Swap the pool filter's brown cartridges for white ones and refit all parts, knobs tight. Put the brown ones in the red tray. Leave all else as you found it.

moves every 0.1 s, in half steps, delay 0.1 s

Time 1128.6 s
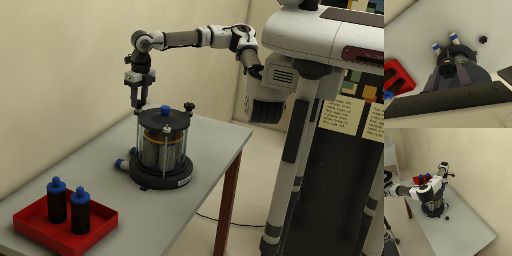C525 R467652618500600500578500563038e554587642

R502500499500622503500
R502500499498622504500e502508503
R502500499499620506500e505510504
R502500499499620506500
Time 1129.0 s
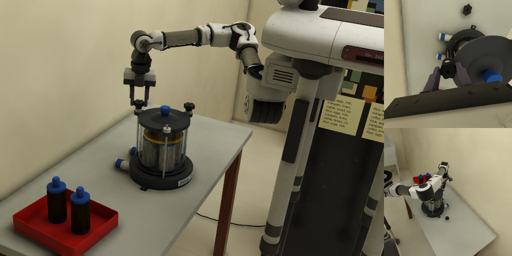C525 R468652618501600501598499481038e554588643

R502500499499614506500
R502500499501574504500
hold
R500500500501504502500
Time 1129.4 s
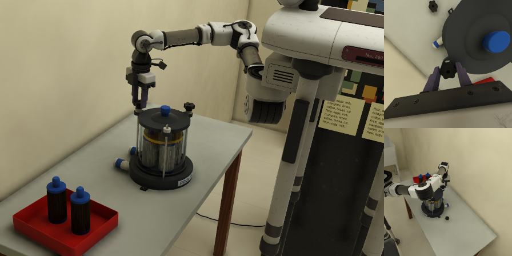C525 R468652618500600500567500426038e554584641

hold
hold
R502500499500500500510
R502500499500500500509
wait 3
